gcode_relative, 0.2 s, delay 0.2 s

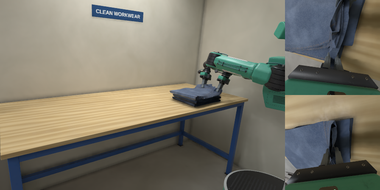R 649 -215 894, -7 35 -94, -24 -92 -32, 17. L 501 -174 892, 22 24 -94, -24 -93 -29, 12. Base. Camera -56 1472 1248, 62 -74 -25, -76 -65 5

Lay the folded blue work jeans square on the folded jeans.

T1 G91 G1 X0.0 Y0.0 Z0.0 A0.0 B0.0 C0.0 S9.9
T2 G91 G1 X0.1 Y0.2 Z-0.6 A0.0 B0.0 C0.0 S6.5
